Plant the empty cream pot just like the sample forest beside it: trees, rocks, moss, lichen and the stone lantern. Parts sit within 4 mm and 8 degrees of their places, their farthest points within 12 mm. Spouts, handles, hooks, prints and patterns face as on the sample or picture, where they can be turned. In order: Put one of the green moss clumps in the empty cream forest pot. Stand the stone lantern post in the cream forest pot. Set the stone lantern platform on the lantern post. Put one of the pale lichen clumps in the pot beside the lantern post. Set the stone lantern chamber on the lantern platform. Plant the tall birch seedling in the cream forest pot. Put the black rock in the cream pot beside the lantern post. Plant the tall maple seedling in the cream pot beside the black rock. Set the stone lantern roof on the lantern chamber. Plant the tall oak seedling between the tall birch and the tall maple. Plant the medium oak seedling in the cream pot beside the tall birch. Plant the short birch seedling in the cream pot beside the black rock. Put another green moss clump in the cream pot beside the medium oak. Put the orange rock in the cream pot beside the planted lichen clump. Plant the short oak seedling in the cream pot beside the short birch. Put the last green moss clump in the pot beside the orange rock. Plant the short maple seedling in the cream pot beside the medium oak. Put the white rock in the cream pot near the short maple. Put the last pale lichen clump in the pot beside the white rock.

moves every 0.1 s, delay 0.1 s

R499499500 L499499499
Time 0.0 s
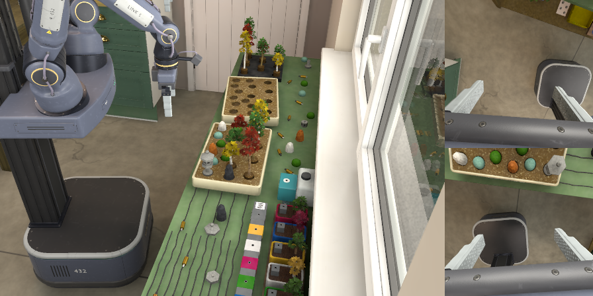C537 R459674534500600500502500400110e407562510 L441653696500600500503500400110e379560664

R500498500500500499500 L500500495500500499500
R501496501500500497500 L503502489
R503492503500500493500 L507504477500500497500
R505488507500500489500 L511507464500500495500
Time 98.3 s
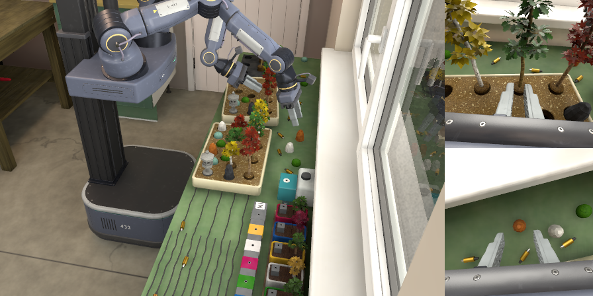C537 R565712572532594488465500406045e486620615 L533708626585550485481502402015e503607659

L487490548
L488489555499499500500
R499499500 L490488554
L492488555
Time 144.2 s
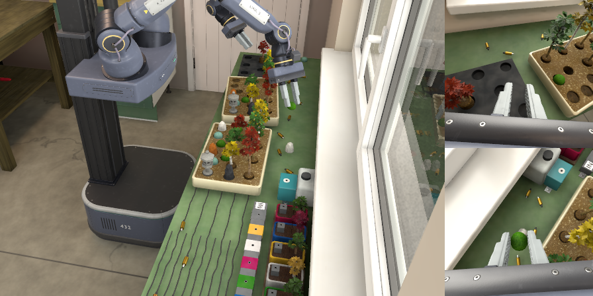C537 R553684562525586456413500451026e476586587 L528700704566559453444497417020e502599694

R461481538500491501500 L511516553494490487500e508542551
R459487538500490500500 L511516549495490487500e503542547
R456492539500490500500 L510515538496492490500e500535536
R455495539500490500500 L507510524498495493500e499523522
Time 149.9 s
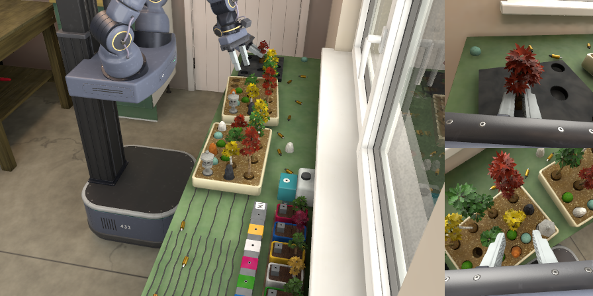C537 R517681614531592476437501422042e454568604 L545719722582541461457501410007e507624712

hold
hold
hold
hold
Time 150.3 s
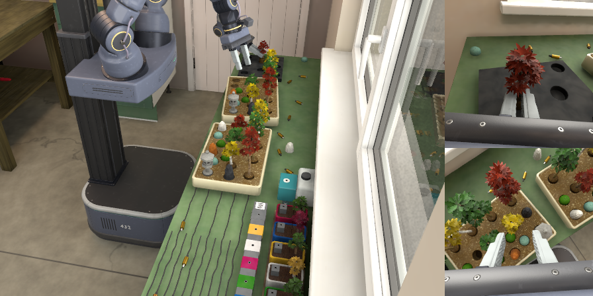C537 R518680612531592476437501423042e454567601 L545719722583541461457500410007e507624712

hold
R500500500
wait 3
R500499491 L499493500
R502497482500501501500 L498486499e500489494
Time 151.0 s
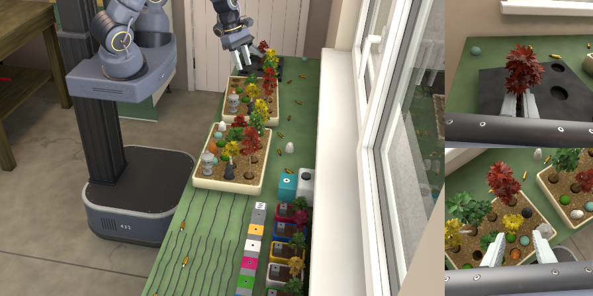C537 R518680612531592476437501423042e454567601 L545719722583541461457500410007e506624712

R508494467501503502500 L497481494500501499500
R515491457502504502500 L495480487500502500500
R522490452503505502500 L489478475500504500500
R527491451503505503500 L483475463500506500500
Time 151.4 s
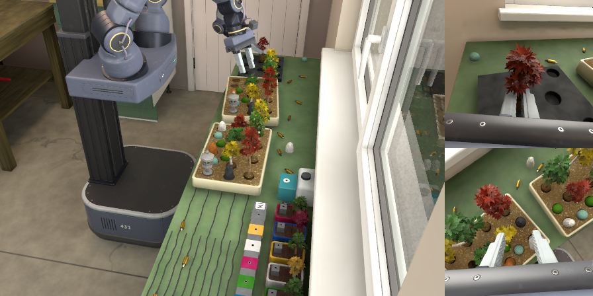C537 R522678601528593476434500425042e456567594 L544713720582541460456500410007e506619710

R531496454503506503500 L477476455500507500500e498476479
R534501456504506503500 L473478453500508499500e499479477
R535510458504506503500 L469484451500508499500e500485477
R534518459504506503500 L468490451500509500500e500491479
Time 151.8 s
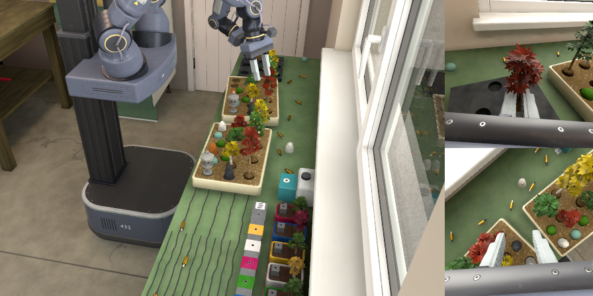C537 R537677580521595479428500431042e465574578 L534703701578541452447501415007e506608700

R531527463503505503500 L469496449500509500500e502498479
R528532467503505502500 L470500449500509500500e503504480
R524540469503505502500 L472503447499508500500e505508476
R519543472503506502500 L475504447499508500500e505509472
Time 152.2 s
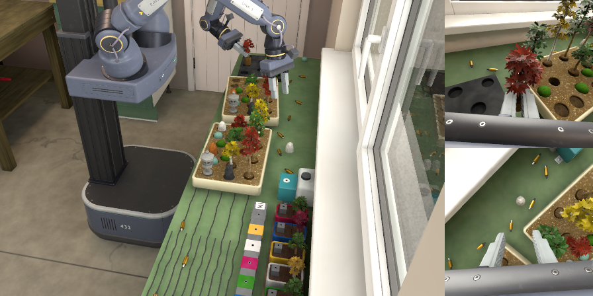C537 R550689566515597482422500437042e477590571 L522702680571541443437501422007e507608691

R515546475503505502500 L478505447500507500500
R512546479503504501500 L481505449500507500500
R506536485502503501500 L488505462500505500500
R503523492501502500500 L493504475
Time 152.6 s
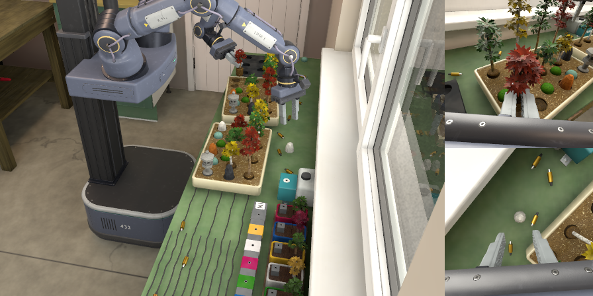C537 R556708556510598485418500442042e485607566 L515704659565541436430500429007e508611680

R501511497 L497502488
L499500495500501500500
R499499500500500500500 L500499500
R499499501
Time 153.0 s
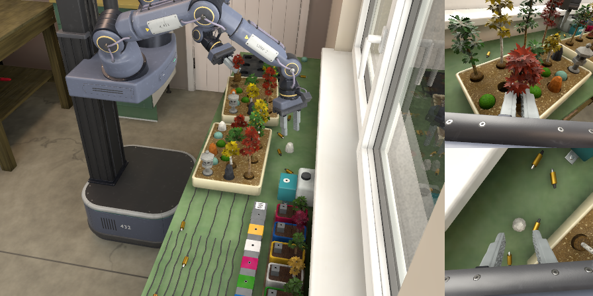C537 R556712555510598486418500443042e486609566 L514705654564541435429501430007e508611678

L499499501
hold
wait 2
R499498501 L499500501
hold
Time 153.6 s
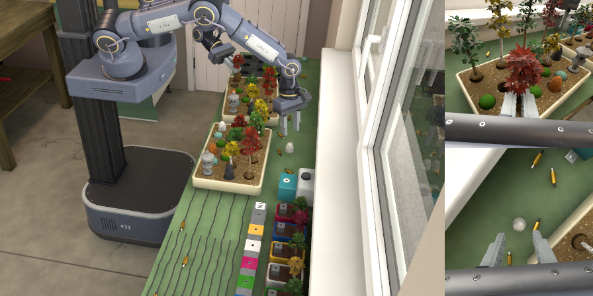C537 R556712555510598486418500443042e486609566 L514705654564541435429501430007e508611678

hold
hold
L506500498
L513500496e497495494
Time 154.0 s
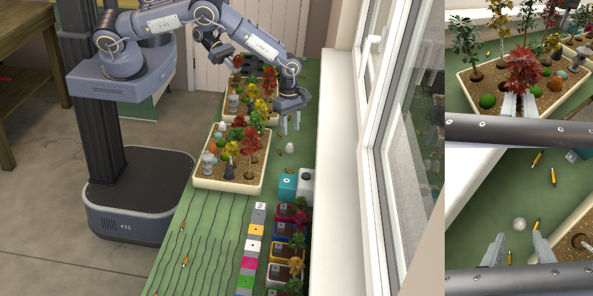C537 R556712555510598486418500443042e486609566 L514705654564541435429501430007e508611678

L520501494499500499500e498493493
L523501493e497494494
L526502492
R499499500 L524503493
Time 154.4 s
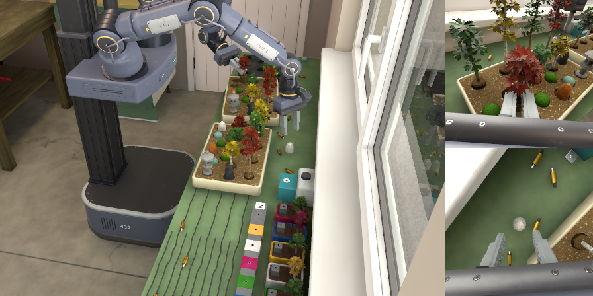C537 R556712555510598486418500443042e486609566 L523706652564540435429501430007e507609676

L517506495
L508509497
L502511499
L500511501
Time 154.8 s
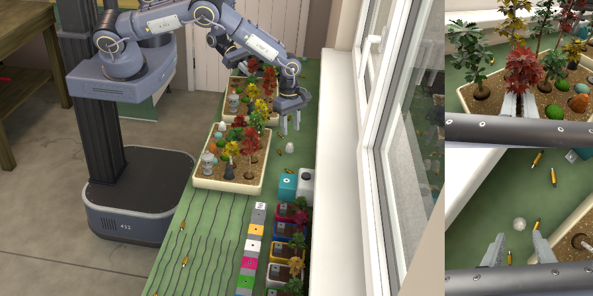C537 R556712555510598486418500443042e486609566 L529709650564540435429500430007e508611675

L499512501
L499512501
L499511500
L499509500
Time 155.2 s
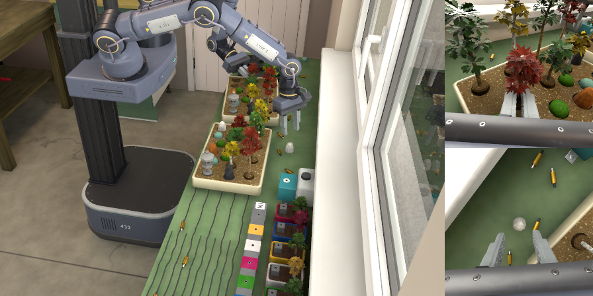C537 R556712555510598486418500443042e486609566 L529714650564540435429500430007e509616676

L499505500
L499502501
hold
hold
L499500501
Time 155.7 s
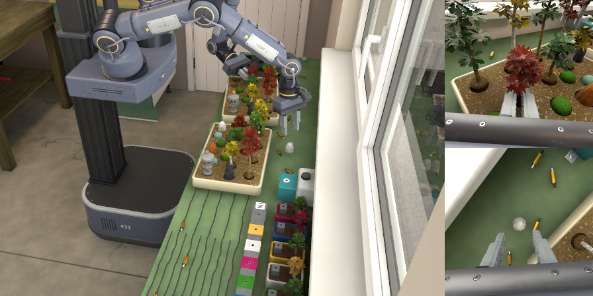C537 R556712555510598486418500443042e486609566 L529715650565539435429501430007e510617676

L499499501501500501509
hold
hold
hold
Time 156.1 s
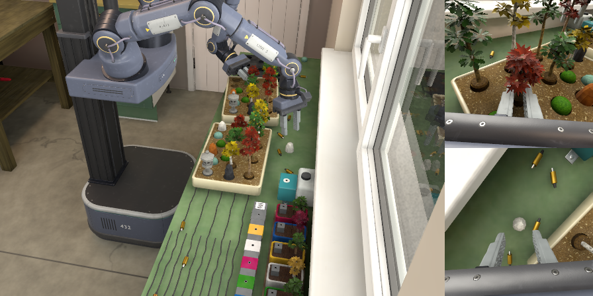C537 R556712555510598486418500443042e486609566 L529715650564540435429500430016e509617676

R499500500 L498498501
R500506499 L494497505e500501499
R501513497 L490497510
R501523496 L486496514500499500500
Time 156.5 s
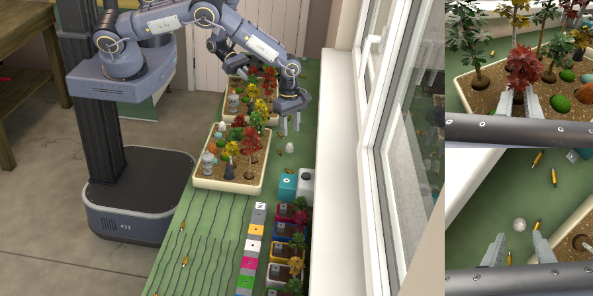C537 R557714555510598486418500443042e486610566 L528715651564540435429500430016e509617676

R502528495500500500497 L485496518500498500500
R501526496 L488495525501495501500
R501519497 L494496532503492503527
R501513498500500499497 L505494539504489504500e497486514
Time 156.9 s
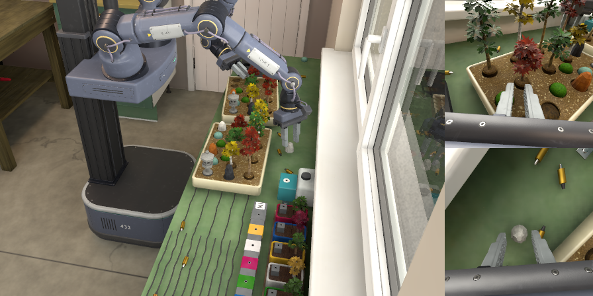C537 R558725553509599486418500443039e489620565 L523713662568543440433500425016e510616681

R500511498 L515493543504486505500e495479512
R500506499500500499497 L519494533503488504500
L516496521502492503500
R499500500500500500497 L509498509501496502500
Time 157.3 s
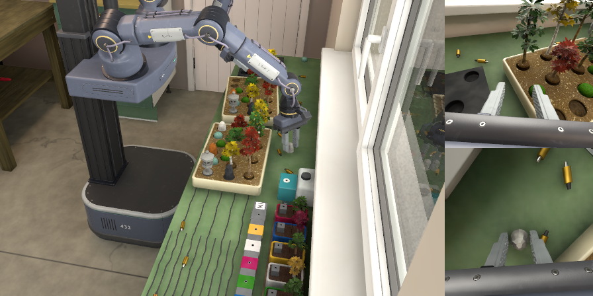C537 R558728552510598486418500443033e489623565 L529711675573549453446500416043e508609685

hold
R499499500500500500497
hold
hold
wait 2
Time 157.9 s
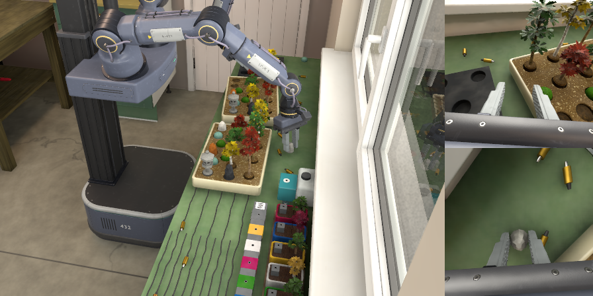C537 R558728552510598486418500443029e489623565 L530711676573550454447500415043e507608686

L499499499
hold
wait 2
R498491501 L505500504501498501500
R497482503 L513500510501495502500
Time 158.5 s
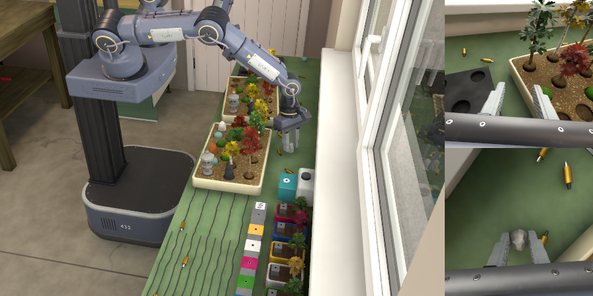C537 R558727553510599486418500443029e489622565 L530711676574551455448500415043e507608685

R496466506500498500500 L525499519502491503500
R493455509500496500500 L535497527503488505500
R491447514500494500500e486457500 L541495532503485507500
R489446517500494500500e483457501 L543492535503483507500
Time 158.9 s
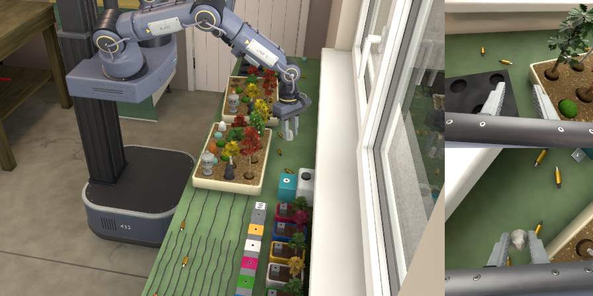C537 R556711556511598486421500439029e485607565 L544710686576557469462500408043e504601686

R487448520500494500500 L541492535503483507500
R485449522500494500500 L540491535503483508500e492485499
R483452525500493501500 L538492537502483508500e494490502
R482453529500492501500 L538493539502483508500e496494507
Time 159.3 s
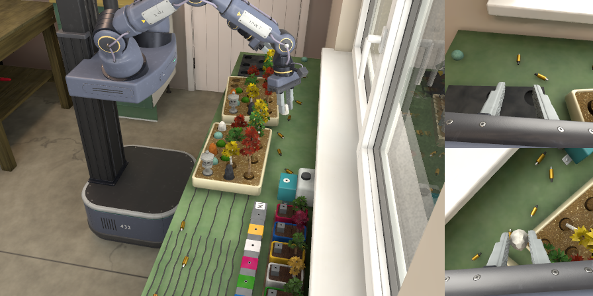C537 R551693564512598487425501433029e479594567 L558708699575565486482500402043e502596686

R479457533500492500500 L536497542501483508500e499500515
R477461535500492500500 L534499542500484508500
R475468538500492500500 L532504542500485507500
R473473542500492501500 L532507543500487506500
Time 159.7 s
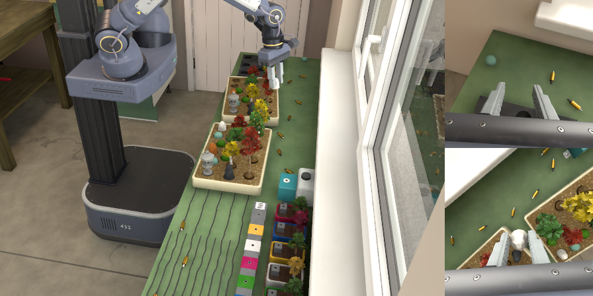C537 R541675579514598488435500424029e466577571 L575707718567574505507499400043e501596696

R472482545500492501500 L529512541500491505500
R472490546501492500500 L526513538
R472499548501491500500 L519513528501498500500
R473505547500491500500 L512511516
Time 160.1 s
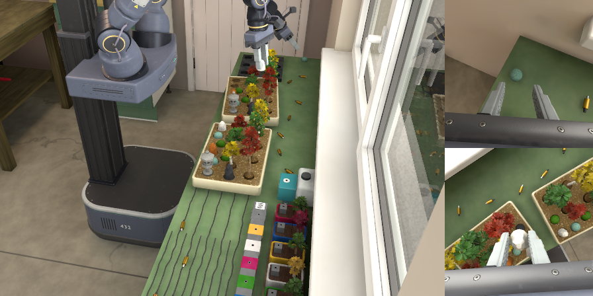C537 R531670595515598490443500418029e461571576 L585712733563577510516500401043e500604714

R475513547500491500500 L506507503
R477519548500491500500 L501503501
R479523548500491501500
R481526547500492501500
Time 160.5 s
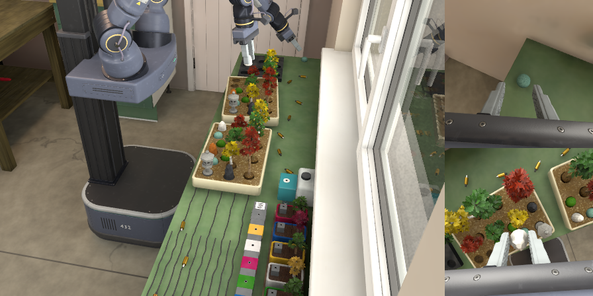C537 R520677617516598492455500411029e460570587 L587715736564576511517500401043e499610721

R484528546501492500500
R487529545501492500500e515516529
R490530546501492500500e516520531
R492530547500492500500e515522535
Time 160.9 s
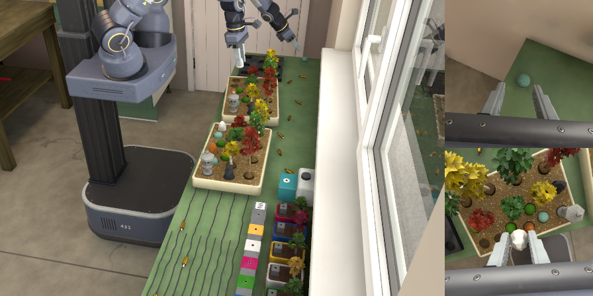C537 R515689636516599494466500406029e466576600 L587715736564576511516500401043e499610721

R494529547500492499500e512524536
R496529547500492499500
R499529544501493500500
R501528540501493500500
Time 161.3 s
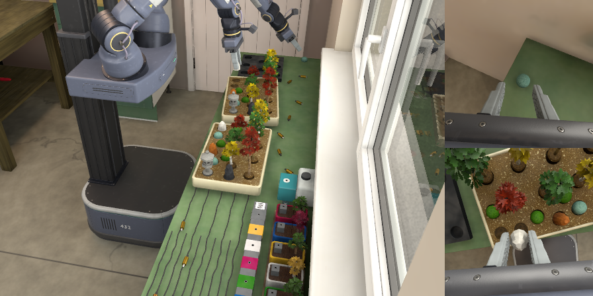C537 R513700654517598495475500403029e469584612 L587715736564576511516500401043e499610721

R501525528501494500500
R501520516
R500509505
R499502500500499499500
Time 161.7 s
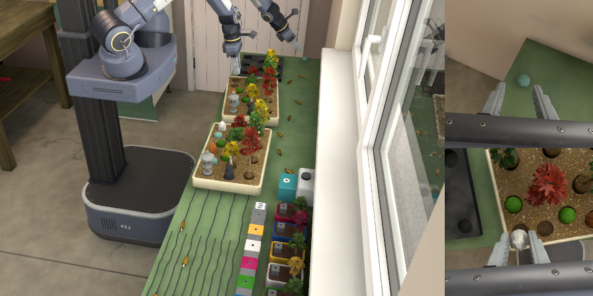C537 R513710664517599497481500402029e472595621 L587715736564576511516500401043e499610720

R499499499
hold
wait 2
R499499498
hold
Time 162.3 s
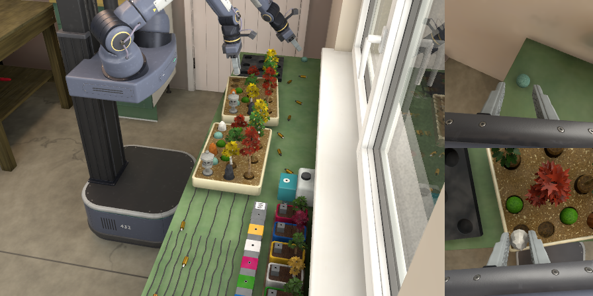C537 R513710664517598497482500402029e472595622 L587715736564576511516500401043e499610721

hold
hold
R499506498
R499512497
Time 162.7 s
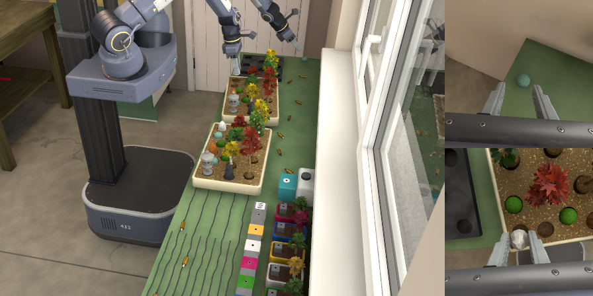C537 R513711664517598497482500402029e472595622 L587715736564576511516500401043e499610721

R499516497500500501500
R499514499
R499513499
R499510499
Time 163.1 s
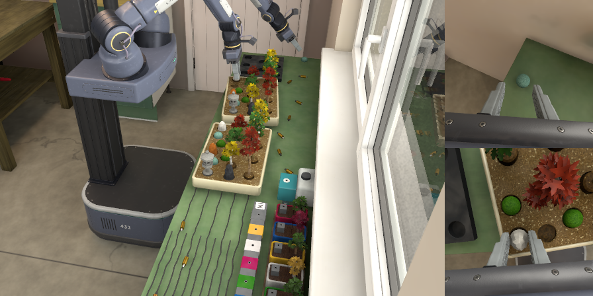C537 R513717663516599497482500402029e474599623 L587715735564576511516500401043e499610721

R499505500
hold
hold
R499500499500500500508
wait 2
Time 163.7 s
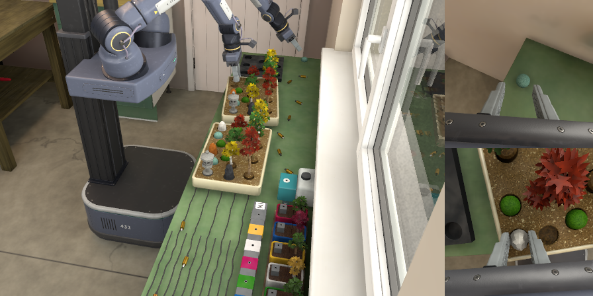C537 R514719663516599497482500402029e474601624 L587715736564576511516500401043e499610721

hold
hold
hold
R499495500 L501501498
R498489500 L504506497
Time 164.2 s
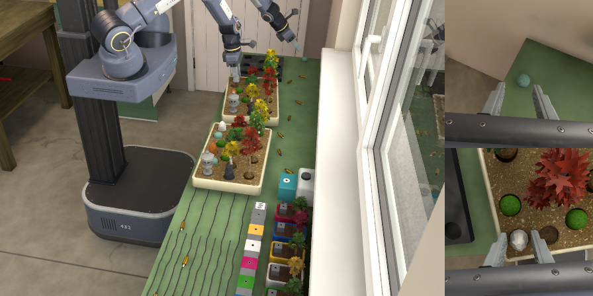C537 R513719663516599497482500402037e474601624 L587715736564576511516500401043e499610721

R497481498 L509514496
R496473494 L515521495
R497465486 L516521496500500500497
R497459476500500499500 L513517499
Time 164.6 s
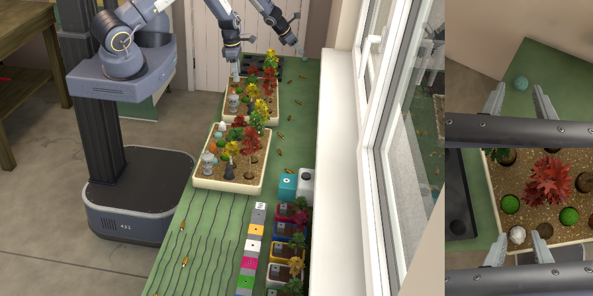C537 R513711662517599497482500402037e472592620 L592722734563577511516500401043e501621723

R498457468500500498500 L509510500
R499458464499501497500e486467467 L507508500
R500459462499501496500 L505505500
R499460461499500496500 L502503500500500500497
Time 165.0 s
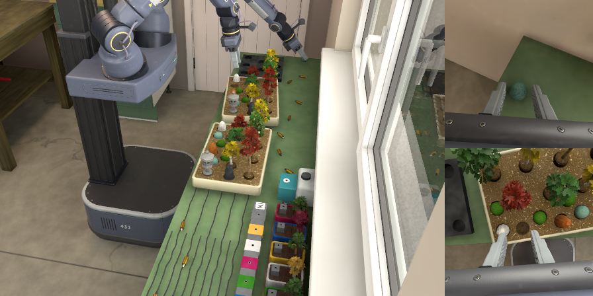C537 R513696651519598497482500402037e467581610 L596726734563577511516500401040e501628725

R499465464499500496500
R499476473499500497500 L498498499500500500497
R500487485 L499498499
R499495493 L499499499500500500497
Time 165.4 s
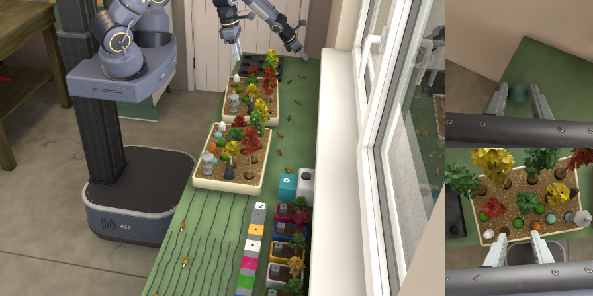C537 R513682636525597496482501402037e459570597 L597727734563577511516500401034e501630726

R499498498
L499499499500500499497
L499498499
hold
